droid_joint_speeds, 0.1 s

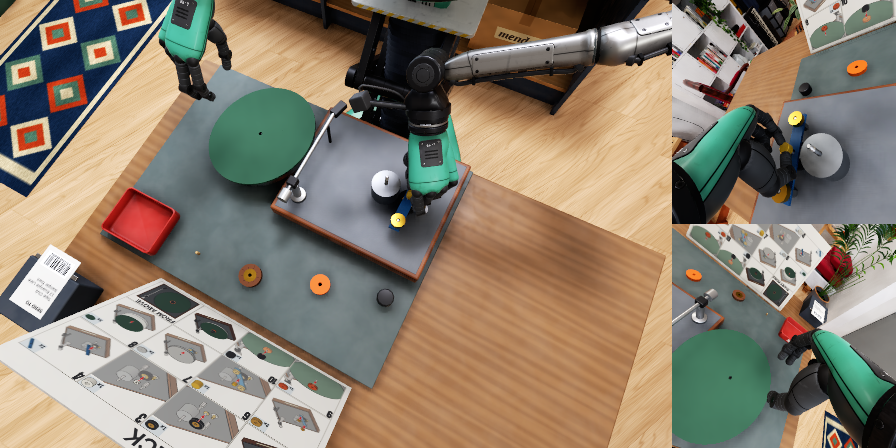R joints 103 75 -75 133 -108 86 -119, 441 -229 1050, -1 0 -100, 100 -8 -1, 48, tips 15 15 125, 24 79 126, 7 79 125, -10 40 66, -21 39 59. L joints 124 43 -121 127 -121 84 -63, 473 151 936, 7 2 -100, -86 -50 -7, 4, tips 18 -33 106, 18 -59 108, 6 -45 63, -10 -43 56, -22 -42 51. Torso joints 231. Base. Camera 745 163 1588, -25 -18 -95, -40 92 -6

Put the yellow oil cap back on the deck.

[0.00, -0.01, 0.00, 0.00, 0.00, 0.01, 0.01, 0.49, 0.000, 0.000, 0.000, 0.000, 0.000, 0.000, 0.000, 0.000, 0.000, 0.000, 0.000, 0.000, 0.000, 0.000, 0.000, -0.03, 0.02, -0.03, 0.01, -0.06, -0.02, 0.02, 1.00, 0.000, 0.000, 0.000, 0.000, 0.000, 0.000, 0.000, 0.000, 0.000, 0.000, 0.000, 0.000, 0.000, 0.000, 0.000, 0.000, 0.000, 0.000, 0.00]
